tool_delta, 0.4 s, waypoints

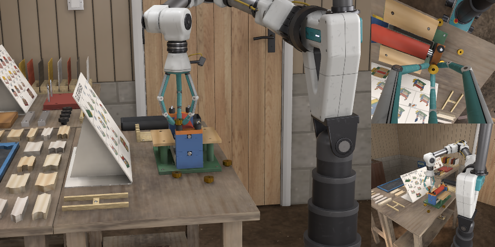R -31 428 1785, -1 100 -1, -4 -1 -100, 24, tips 0 -18 199, 16 10 200, -17 8 200. Base. Camera 588, -1 24 97, 100 2 0

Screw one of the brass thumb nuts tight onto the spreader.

R501500499500501423506t500496500i503501499m497501499 B500499500
